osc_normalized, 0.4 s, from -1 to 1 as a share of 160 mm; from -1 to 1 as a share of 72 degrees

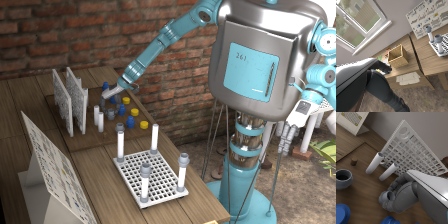R 318 -533 50, 0 0 -100, 68 -74 0, 24, tips 15 24 125, 21 65 125, 4 62 126. L 387 272 310, 0 0 -100, -100 0 0, 96, tips 15 12 123, 21 -106 124, 4 -106 125. Base. Camera 1481 524 1037, -71 -46 -53, -58 81 7

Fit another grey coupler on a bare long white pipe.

[0.000, 0.000, 0.026, 0.000, 0.000, 0.000, 0.84, 0.004, 0.049, -0.014, 0.000, -0.027, -0.006, -0.001, 0.003, -0.004, 0.000, 0.000, 0.000, 0.000, 0.000, 0.000, -1.00, 0.000, 0.000, 0.000, 0.000, 0.000, 0.000, 0.000, 0.000, 0.000, 0.000, 0.000, 0.000]
